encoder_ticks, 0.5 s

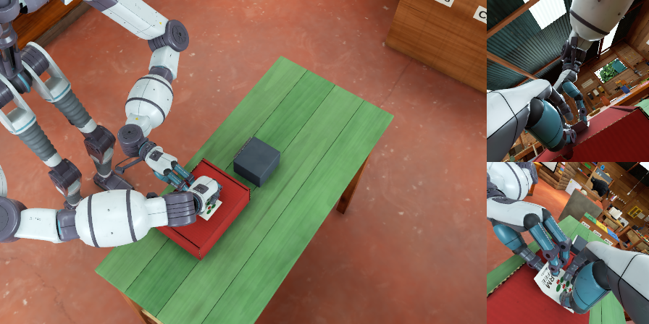R joints 85 30 -74 79 100 -64 -56, 748 -10 105, 1 3 -100, -7 100 3, 25, tips 22 36 153, 30 81 155, 6 81 155. L joints 46 30 -67 112 -57 -66 86, 685 -7 117, 84 -1 -54, -54 2 -84, 19, tips 21 -36 153, 30 -76 155, 6 -76 154. Torso joints 507. Base. Camera 1234 -491 1565, -28 40 -87, 81 58 0
3015,2392,1202,2942,3187,1321,1407,25,22,36,153,30,81,155,6,81,155,2566,2389,1291,3324,1402,1292,3030,19,21,-36,153,30,-76,155,6,-76,154,507,0,0,2048

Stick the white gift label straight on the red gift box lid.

3012,2392,1202,2940,3189,1323,1403,27,23,34,153,30,81,155,6,81,155,2556,2392,1291,3341,1396,1284,3022,18,21,-38,154,30,-75,155,6,-76,154,506,0,0,2048
